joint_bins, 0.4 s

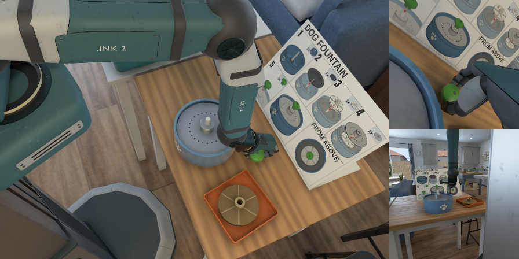R joints 33 90 86 -33 0, 501 -268 30, 0 0 -100, 84 -54 0, 39, tips 15 19 124, 21 73 125, 4 74 125. Torso joints 942. Base. Camera 55 -404 921, 36 32 -88, 71 -70 3

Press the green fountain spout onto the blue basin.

125 90 172 122 128 65 128 129 128 128 128 128 128 128 128 128 128 128 128
